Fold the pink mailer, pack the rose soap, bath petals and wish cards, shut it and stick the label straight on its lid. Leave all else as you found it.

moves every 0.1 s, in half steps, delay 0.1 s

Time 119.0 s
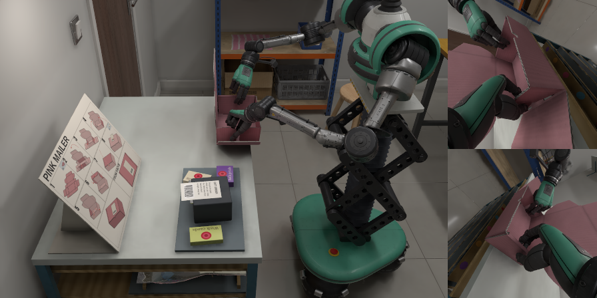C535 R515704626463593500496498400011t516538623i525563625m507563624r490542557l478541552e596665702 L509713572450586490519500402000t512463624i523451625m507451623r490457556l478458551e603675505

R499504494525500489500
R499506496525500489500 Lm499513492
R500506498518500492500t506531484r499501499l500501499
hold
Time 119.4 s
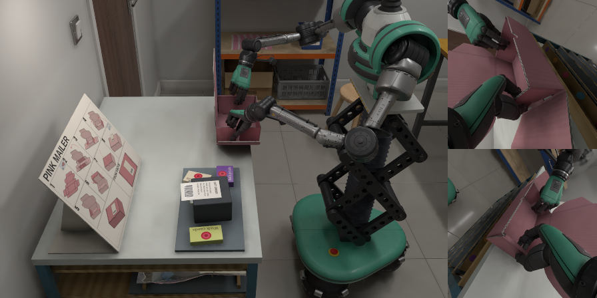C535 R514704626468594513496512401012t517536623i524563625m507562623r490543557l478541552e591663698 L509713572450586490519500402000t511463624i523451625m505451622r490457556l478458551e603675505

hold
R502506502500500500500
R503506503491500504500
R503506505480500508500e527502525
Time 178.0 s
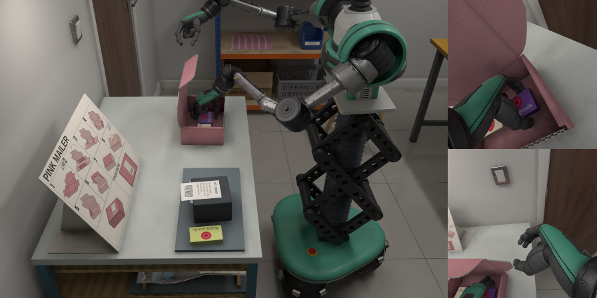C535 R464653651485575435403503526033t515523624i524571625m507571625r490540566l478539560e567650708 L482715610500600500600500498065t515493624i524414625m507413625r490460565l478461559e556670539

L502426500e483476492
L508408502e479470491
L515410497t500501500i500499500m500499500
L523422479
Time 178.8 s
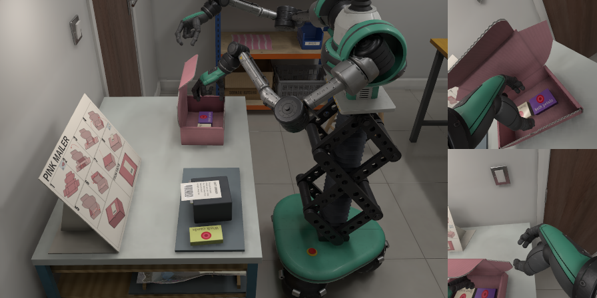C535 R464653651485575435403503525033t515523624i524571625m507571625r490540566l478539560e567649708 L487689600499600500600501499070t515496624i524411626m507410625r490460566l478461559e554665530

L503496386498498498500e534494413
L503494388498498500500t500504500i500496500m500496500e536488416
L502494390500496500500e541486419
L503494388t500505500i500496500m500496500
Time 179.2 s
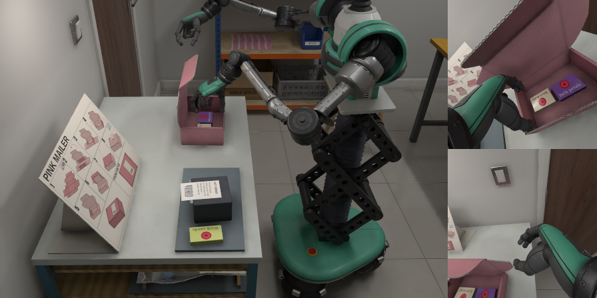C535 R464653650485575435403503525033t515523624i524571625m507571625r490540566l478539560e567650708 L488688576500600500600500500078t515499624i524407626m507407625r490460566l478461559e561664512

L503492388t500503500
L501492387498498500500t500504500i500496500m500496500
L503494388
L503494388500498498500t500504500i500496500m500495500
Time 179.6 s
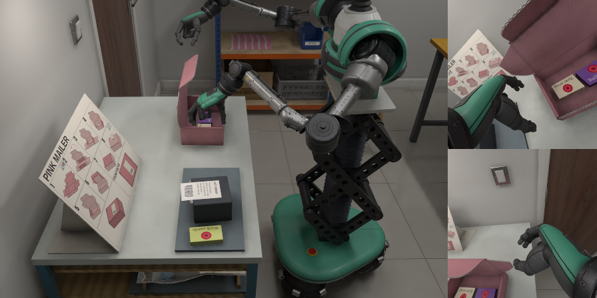C535 R464653650485575435403503525033t515523624i524571625m507571625r490540566l478539560e567650708 L488687553500600500600500502087t515504624i524402626m507402625r490460566l478461559e571661497

L503492388500498498500m500497500
L503492388500496500500t501504499i499497499m500496500
L503494388i499498499m500497500
L503494388500498500500t500503499i500497499m500496500e549454458
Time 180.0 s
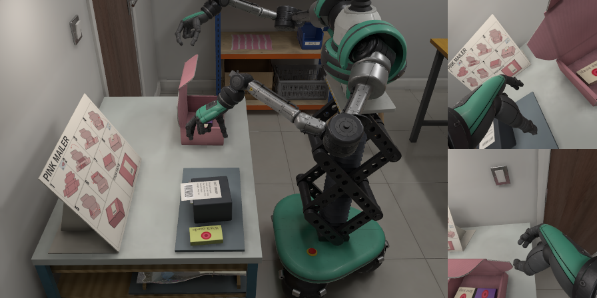C535 R464653650485575435403503525033t515523624i524571625m507571625r490540566l478539560e567650708 L488685530500600500600500504096t515509624i524398625m507398625r490460566l478461559e582654486

L500494389500498500500t500501500i500498500m500499500
L500496389500496500500t500502500i500498500m500498500
L502498390500496500500t501500500i500500501m499500500
L503498388500496500500t500501500i500499500m500498500
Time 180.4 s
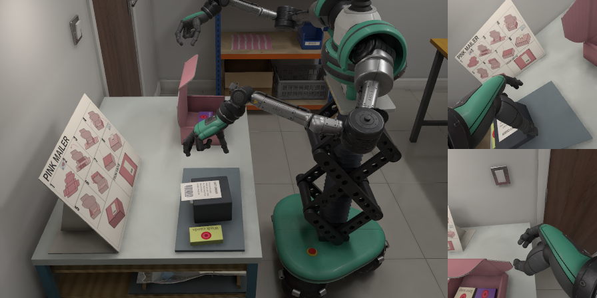C535 R464653650485575435403503526033t515523624i524571625m507571625r490540566l478539560e567650708 L488685507500600500600500506096t515511623i524395625m507395625r490460566l478461559e591646478

L503498388t500501500
L501500387500496500500m500499500
L501500387
L503500388500496500500
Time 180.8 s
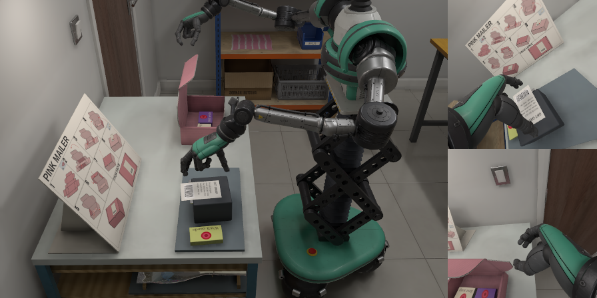C535 R464653650485575435403503526033t515523624i524571625m507571625r490540566l478539560e567650708 L488685484500600501600500508096t515512623i524394624m506394625r490460566l478461559e596640475

L502502390498496500500
L502506392498496500500
L501512398500496502500
L502540427500496502500
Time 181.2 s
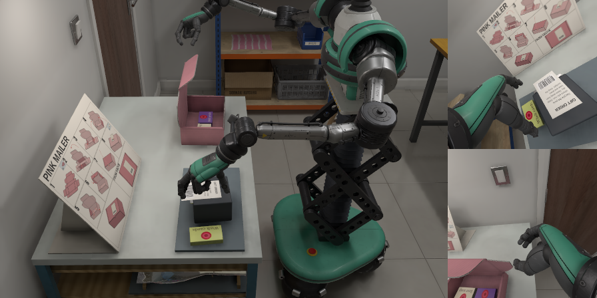C535 R464653650485575435403503526033t515523624i524571625m507571625r490540566l478539560e567650708 L489685461501600500599499510096t515512623i524394624m506394625r490460566l478461559e596639475

L500564463
L501552488
hold
hold
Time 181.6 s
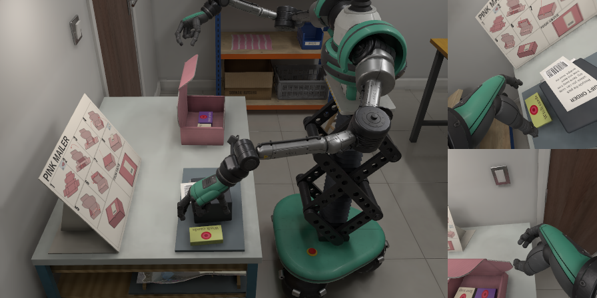C535 R464653650485575435403503526033t515523624i524571625m507571625r490540566l478539560e567650708 L489695453500600500599500512096t515512623i524394624m506394625r490460566l478461559e594644477

hold
hold
hold
hold
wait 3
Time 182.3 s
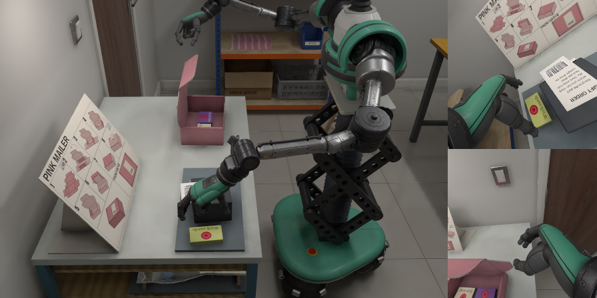C535 R464653650485575435403503526033t515523624i524571625m507571625r490540566l478539560e567650708 L489695453500600500599500512096t515512623i524394624m506394625r490460566l478461559e594643477

L500500500
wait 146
L500524500
L500546500
L500558500
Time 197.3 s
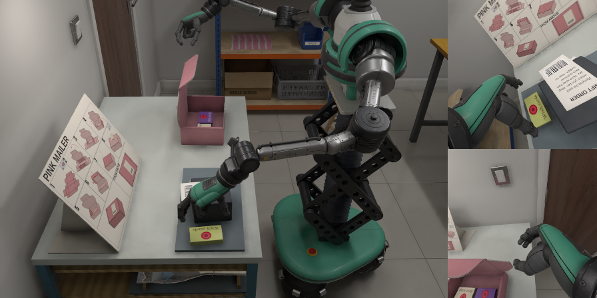C535 R464653651485575435403503526033t515523624i524571625m507571625r490540566l478539560e567650708 L489698453500600500599500512096t515512623i524394624m506394625r490460566l478461559e594644477

L500554498
L500550502
L502544500
L502534500e495508505
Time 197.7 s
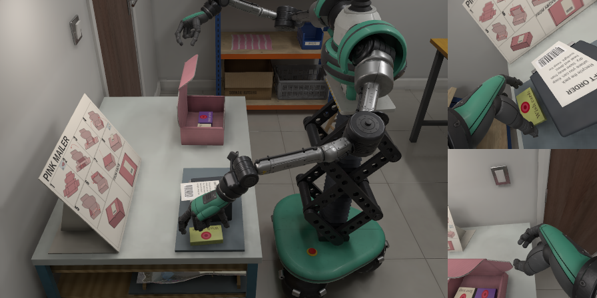C535 R464653650485575435403503526033t515523624i524571625m507571625r490540566l478539560e567650708 L488709453500600500599500512096t515512623i524394624m506394625r490460566l478461559e592649479

L502526500e495504503
L500512500
L500506500
hold
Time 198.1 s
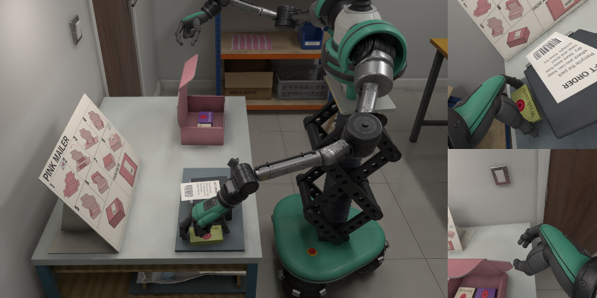C535 R464653650485575435403503526033t515523624i524571625m507571625r490540566l478539560e567649708 L489714453500600500599500512096t515512623i524394624m506394625r490460566l478461559e592650480

Lt500493501i500506501m500503500
Lt500491501i500508501m500505500
Lt500492501i500507501m500505500
Lt500494500i500506500m500505500
Lt500499500i500501500m500505500
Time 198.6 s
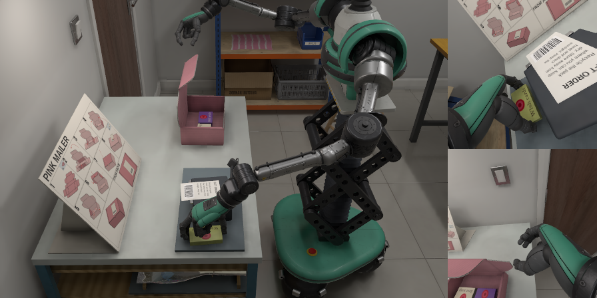C535 R464653650485575435403503526033t515523624i524571625m507571625r490540566l478539560e567649708 L489714453500600500599500512089t515504624i524401625m506398625r490460566l478461559e591650480

Lm500505500
Lt500497501i500502501m501500500
Lt500489501i500506501m500502500r500500499
Lt500482501i500509501m500505500r500500497l501500497
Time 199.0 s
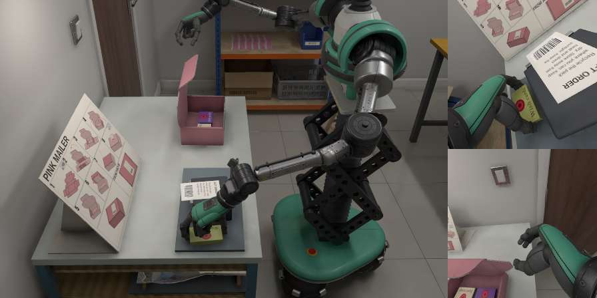C535 R464653650485575435403503526033t515523624i524571625m507571625r490540566l478539560e567649708 L489714453500600500599500512088t515505624i524402625m506402625r490460566l478461559e591650480

Lt500478501i499511501m499509500
Lt501480501r500500497
Li499512501m500509500r500500497l501500498
Lr500500497l501499498
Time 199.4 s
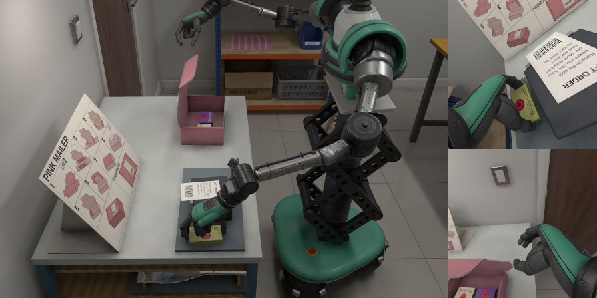C535 R464653650485575435403503526033t515523624i524571625m507571625r490540566l478539560e567649708 L489714453500600500599500512085t515502624i524402625m506402625r490460563l479461557e591650480

Lr500500497l500500498
Lr500500497l500500498
L500492500
L500460500r500499498l500499498
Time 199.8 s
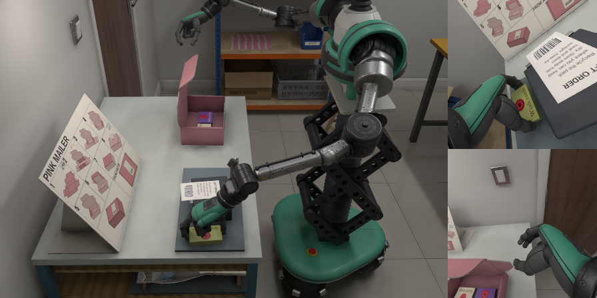C535 R464653650485575435403503526033t515523624i524571625m507571625r490540566l478539560e567649708 L489714453500600500599500512085t515502624i524403625m506402625r490460559l479461554e591650480

L500424500
L500404500
L501404504r499499499l500499499
L501408515
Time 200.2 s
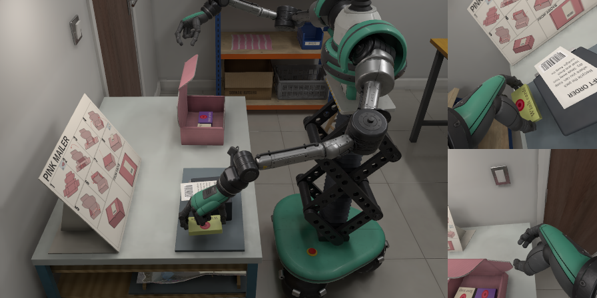C535 R464653650485575435403503526033t515523624i524571625m507571625r490540566l478539560e567649708 L489699453500600500599501512085t515502624i524403625m506402625r490459557l479460552e594644477

L501418533
L499448566500502498500i499511502r500498499l500499499
L501478597500504498500
L501496613
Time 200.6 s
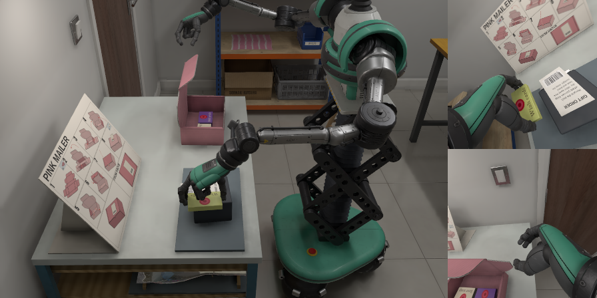C535 R464653650485575435403503526033t515523624i524571625m507571625r490540566l478539560e567649708 L489685460500600500599500511085t515502624i524403625m506402625r490458557l478458551e596639475

L501498615500504500500
L499500615
L499500615502504500500
L499500615
